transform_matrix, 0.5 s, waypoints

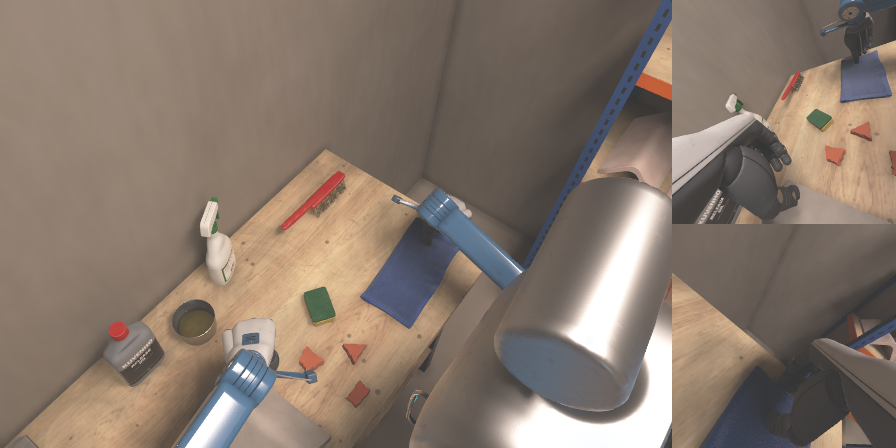R 472 -566 24, 0 8 -100, 9 -99 -8, 48, tips 21 33 177, 29 103 178, 6 100 178, -18 100 173, -40 102 155. L 532 74 194, 0 0 -100, -71 70 0, 37, tips 21 -37 177, 30 -96 179, 6 -95 178, -18 -96 172, -39 -99 155. Camera 123 358 1401, 35 -46 -82, -79 -62 1
right matrix: 0.996 0.088 -0.002 0.472 0.088 -0.993 0.075 -0.566 0.005 -0.075 -0.997 0.024; gripper: 0.048; thumb: 0.021 0.033 0.177; index: 0.029 0.103 0.178; middle: 0.006 0.100 0.178; ring: -0.018 0.100 0.173; little: -0.040 0.102 0.155
left matrix: -0.700 -0.714 0.004 0.532 -0.714 0.700 0.003 0.074 -0.005 -0.001 -1.000 0.194; gripper: 0.037; thumb: 0.021 -0.037 0.177; index: 0.030 -0.096 0.179; middle: 0.006 -0.095 0.178; ring: -0.018 -0.096 0.172; little: -0.039 -0.099 0.155

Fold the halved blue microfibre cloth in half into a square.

right matrix: 0.996 0.092 -0.012 0.470 0.093 -0.988 0.123 -0.556 -0.001 -0.123 -0.992 0.019; gripper: 0.031; thumb: 0.021 0.041 0.177; index: 0.030 0.096 0.178; middle: 0.006 0.089 0.178; ring: -0.017 0.090 0.173; little: -0.039 0.092 0.155
left matrix: -0.700 -0.714 0.004 0.533 -0.714 0.700 0.003 0.074 -0.005 -0.001 -1.000 0.194
